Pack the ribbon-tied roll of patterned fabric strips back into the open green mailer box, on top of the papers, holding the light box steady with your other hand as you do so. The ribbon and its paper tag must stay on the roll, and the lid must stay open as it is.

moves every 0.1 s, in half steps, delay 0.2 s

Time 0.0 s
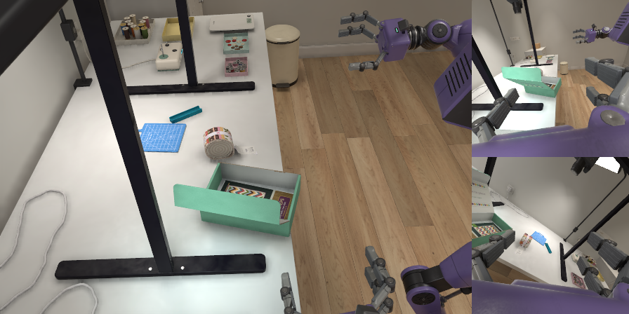C542 R567643521400507496494460591128e710650503 L530655351489507599599489512128e607696286

hold
E507491
E522472
E536453
E538451
E526466
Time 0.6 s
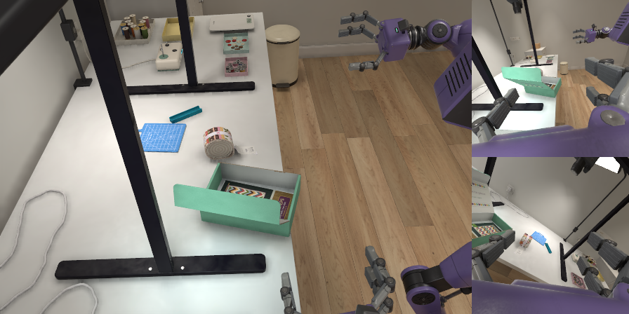C542 R567643521400507496494460591128e710650503 L530655351489507599599489512128e607696286

hold
hold
hold
hold
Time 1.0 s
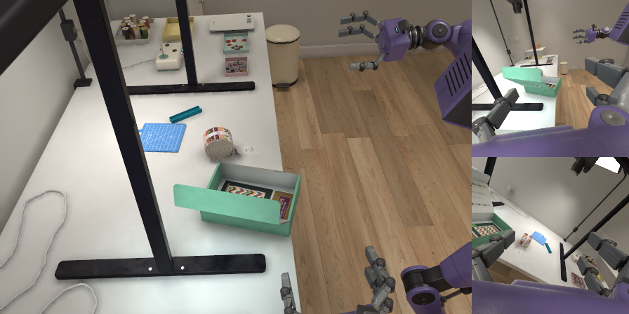C542 R567643521400507496494460591128e710650503 L530655351489507599599489512128e607696286

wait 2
R512520492508496499500 L505496522492500503495
R523542482516494499494 L511492545484500508487
R531564473523490499500 L515490565474500511500
R529580467527488497489 L516490575468500513481
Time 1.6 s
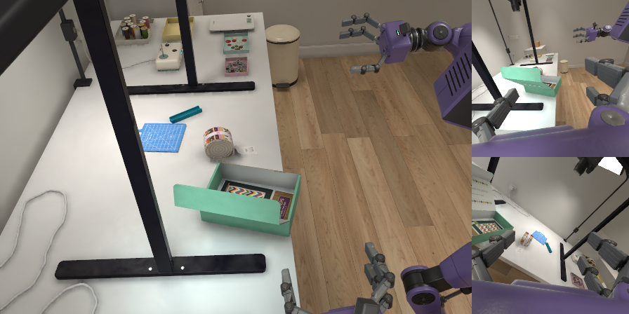C542 R570647519400508494491454589128e711657498 L531654356489512599599493512126e606694285

R516590465526488496500 L516492579466498513500
R501594464523490492487 L514494580466498513491
R481594468517494488500 L513496578466500513500
R462590475512498485500 L510498575466500513491e435436494
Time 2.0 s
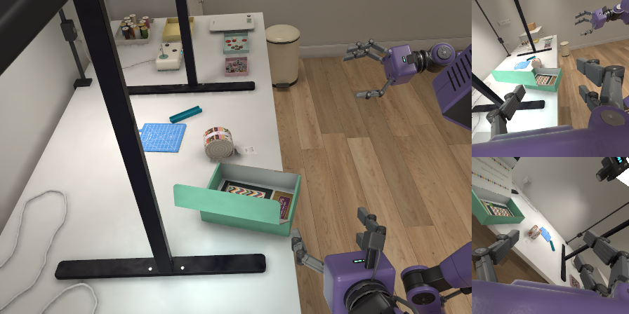C542 R573663513401510489485440579115e710672488 L534652370486532594599504513105e601687281

R443580481505500484500 L508502573466498513500
R432570487501502483495e461448606 L506506570468498513493
R431554489497504484500e447486587 L503508560470500512500
R434540492493506485500e434542549 L502508550474500511500
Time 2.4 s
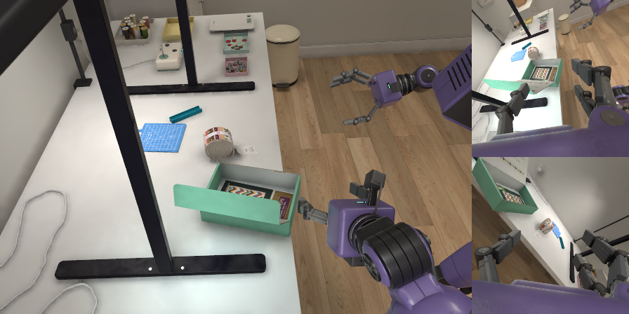C542 R562684507403522489477437574109e704671499 L536653388481556581598518511085e583669280

R432532497491508484500e424580525 L501510546476500510493
R420530501487510481500e401600518 L499516553472498511500
R408528503482512478497e377598522 L497522560468498513494
R401524508480516477500e365578530 L497528560467498515500
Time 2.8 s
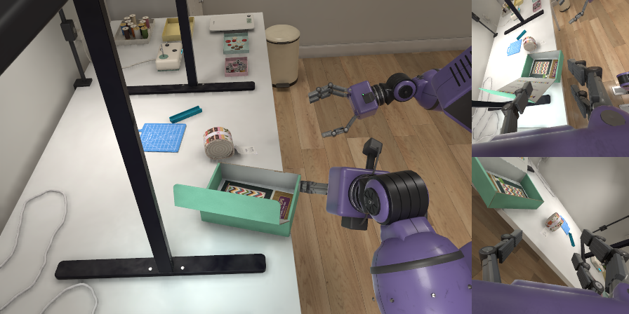C542 R546692506406533491474445579109e687686507 L536656400475569568596528507078e567658289

R404516509480516477500e358560530 L497534556467498515495
R408510510480516477500e351564508 L500540551468500517500
R410508509477516476500e340568482 L502548550470500518495
R412504508477514476500e332560465 L503556547471498520500
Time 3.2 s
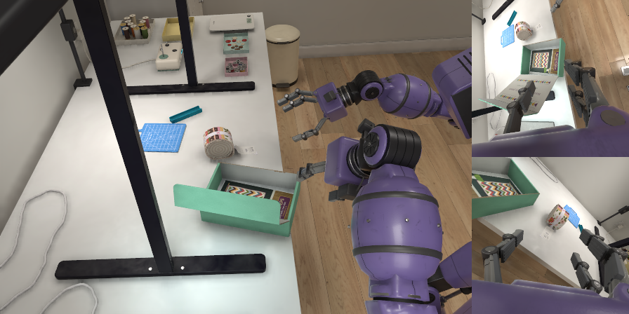C542 R525696508412547495476463590106e656701511 L536663412465580548592540499067e550652307

R414502508478514478497e334544458 L504562545471498520495
R417500509478514478500e341524458 L506566542472500522500
R420498508478514478500e349506460 L504568539473502522497e474492580
R429496507481514481500e366496458 L505568534477500520500e477470569
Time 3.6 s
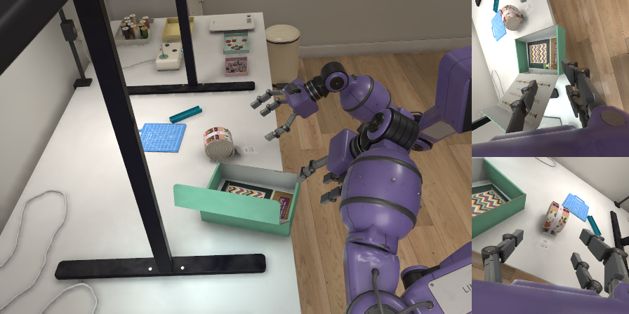C542 R508697510420559495480481596106e629710505 L536675421454583532585551491057e543651322

R441496507486512484500e390490461 L506560525481500519500e480460561
R458496506489508487500e425484477 L506546519487502513500e487462549
R473496503493506492500 L504532511492502507500e494472532
R488498502497504497500 Le497484516
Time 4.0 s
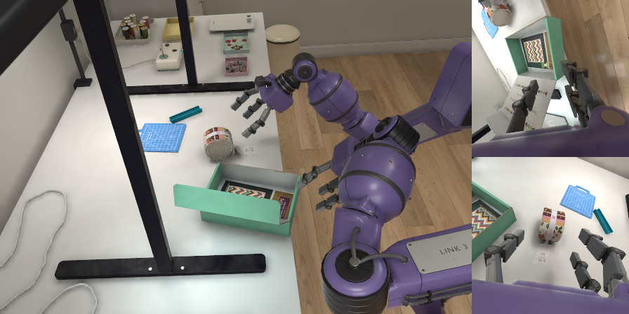C542 R494696511428569493487497599103e600710497 L537689428441578519576562481054e538646339

L503504501
L502500499
L500500500500500500500
hold
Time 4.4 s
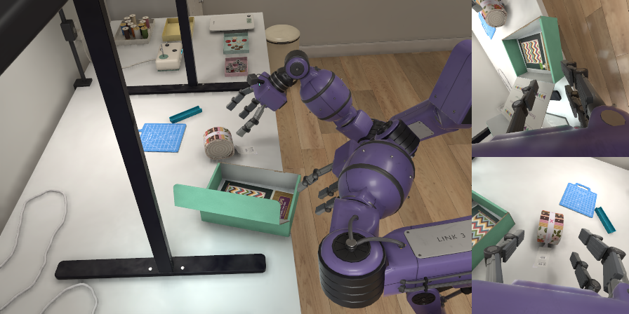C542 R491696512430571492489500599103e594708496 L537691429439578517575563479054e537643343

hold
R482518497501498502495e483510474 L490516501500500500496
R465538495501496502491e476514460 L478534505500500500490
R451554493499496503500 L468550506
R446558495499498503488 L465552508500500500486
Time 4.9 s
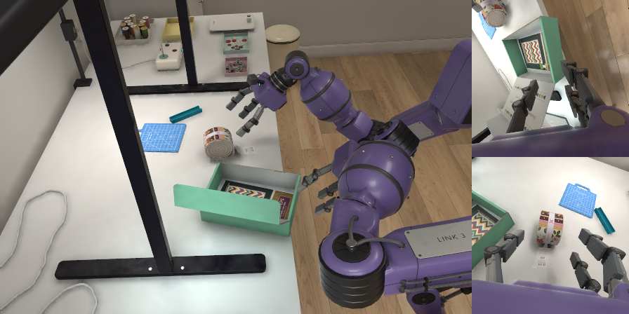C542 R489699511429570492488500599103e592709491 L536694429439577517575563479054e537645343

R452554495 L471546508
R460542492 L477536506500500500495
R468532494 L482528504
R478522497 L486522503
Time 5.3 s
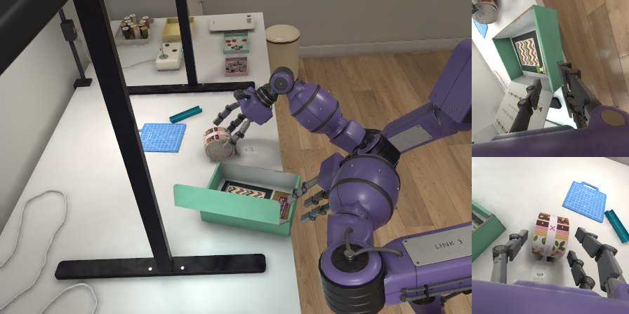C542 R479709510429570490487501599091e589710488 L530703431439578516575563479040e538649342

R489512499 L492512501
R496504499
L500500500
R500500500500498500468 L500500500500500500476
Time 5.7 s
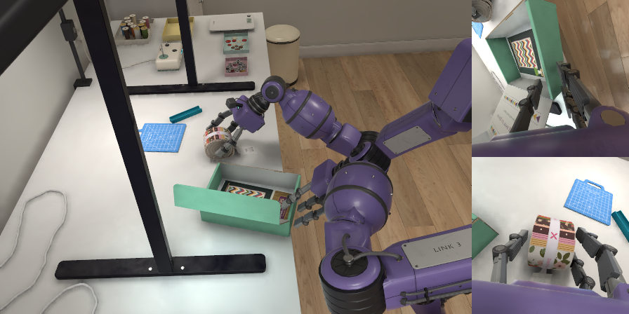C542 R474714509429570490487500599091e587709486 L527708431439578517575563479037e539652341

L500500500
hold
hold
hold
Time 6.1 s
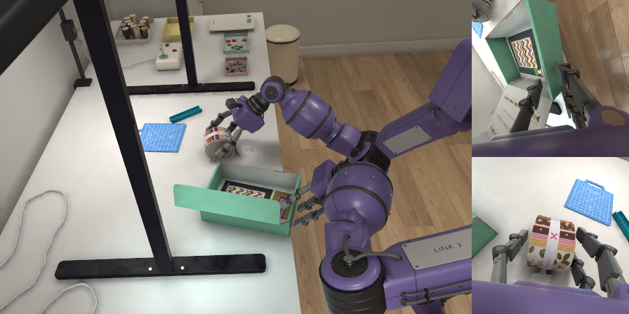C542 R474714509429570490486500599091e587709486 L527708431439578516575563479037e539652341

hold
hold
hold
hold
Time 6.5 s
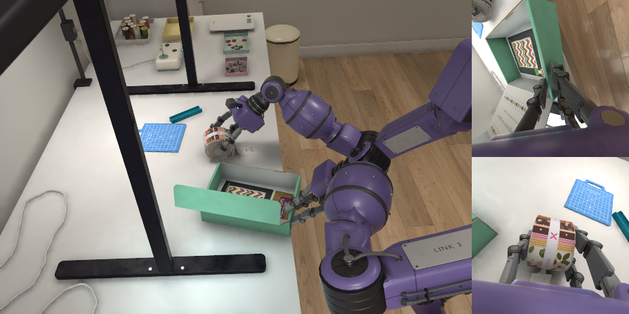C542 R474714509429570490486500599063e587709486 L527708431439578516575563479015e538651341

hold
R505478496
R508456491501498502500
R512436479501494502500
R516428465500488500500
R516426453500484500500
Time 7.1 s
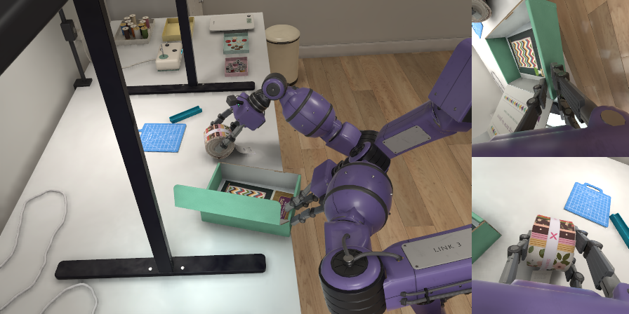C542 R475710509429569490485500599063e586709486 L527708431439578516575563479015e538651341

R516430446499482503500
R516432442499482503500e483486506
R516438440499482503500e482486504
R516450446498484501500e483488499
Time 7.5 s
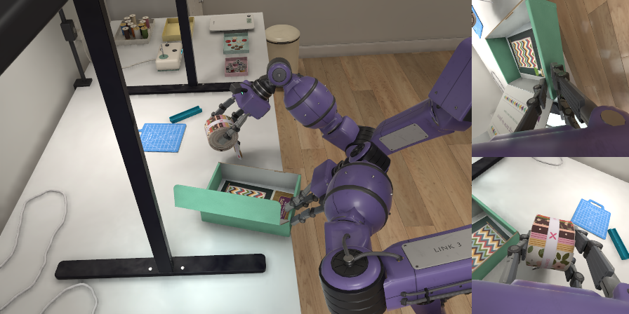C542 R479693498429568481474500597063e582705488 L527708431439578516575563479015e538651341

R515462455498486501500
R508478472
hold
hold
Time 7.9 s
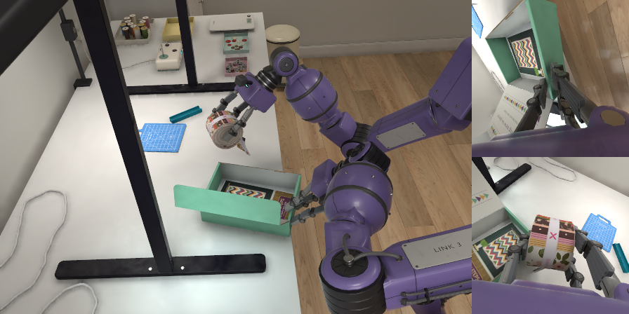C542 R482684488431568474465500594063e579704488 L527708431439578516575563479015e538651341

R500498500
hold
hold
hold
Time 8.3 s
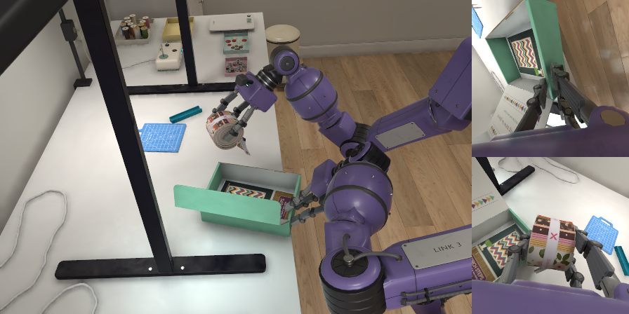C542 R482683487431568473464500593063e579703487 L527708431439578516575563479015e538651341

R503496495
R511482471499494503500
R521468442499488504500
R530468420497486505500
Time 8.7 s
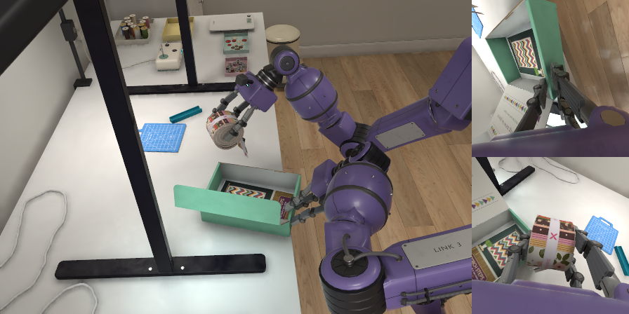C542 R482682485431567473463500593063e579704487 L527708431439578516575563479015e539651341

R537478410497488505500
R544498405496490506500
R549520412497492505500
R551550432
